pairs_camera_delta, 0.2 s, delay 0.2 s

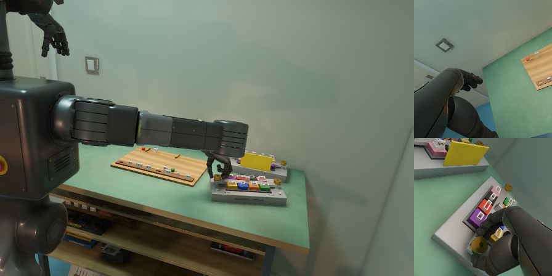R 43 151 1122, -9 94 34, 98 2 20, 31, tips 15 24 124, 24 69 125, 7 70 126, -10 40 65, -22 40 58. L -536 -302 983, -9 94 34, -14 32 -94, 96, tips 15 12 123, 21 -106 124, 4 -106 125, -13 -107 122, -28 -104 102. Base. Camera 598, 9 -94 -34

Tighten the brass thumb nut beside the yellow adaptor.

R: position x=+1 y=+0 z=-2 rotation rx=+4.3 ry=-46.0 rz=-16.6 grip=-1 thumb thumb_x=+0 thumb_y=+0 thumb_z=+0 index index_x=+0 index_y=-1 index_z=+0 middle middle_x=+0 middle_y=+0 middle_z=+0 ring ring_x=+0 ring_y=+0 ring_z=+1 little little_x=+0 little_y=-1 little_z=+1 | L: position x=+0 y=+0 z=+0 | base forward=+0 left=+0 turn_left=+0.0
